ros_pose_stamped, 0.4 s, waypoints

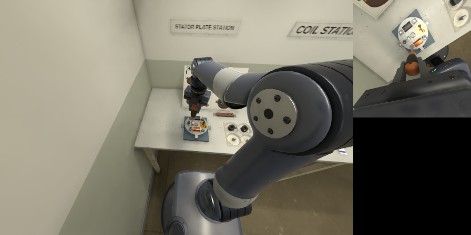R 420 109 1077, -1 0 -100, -32 -95 0, 31. Base. Head 6 53. Camera 14 161 1531, 60 6 -79, 10 -100 0
pose: {position: {x: 0.4198, y: 0.1089, z: 1.0773}, orientation: {x: -0.986, y: 0.164, z: 0.005, w: 0.001}}
gripper: {position: 0.0310}
base: {forward: 0.0000, left: 0.0000, turn_left: 0.000}
head: {pan: 0.098, tilt: 0.918}

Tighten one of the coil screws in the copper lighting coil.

pose: {position: {x: 0.4200, y: 0.1080, z: 1.0770}, orientation: {x: -0.993, y: 0.118, z: 0.003, w: -0.003}}
gripper: {position: 0.0000}
base: {forward: 0.0000, left: 0.0001, turn_left: 0.000}
head: {pan: 0.097, tilt: 0.918}
